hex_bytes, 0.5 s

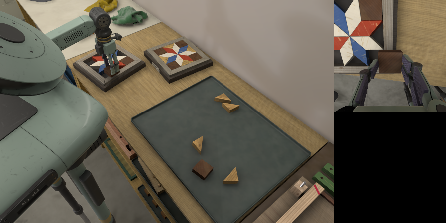R -271 777 947, 0 100 0, 72 0 -70, 54. Base. Camera 882, 0 76 65, 100 1 0

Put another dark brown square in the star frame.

7C26079008117FF7E69F8800800800
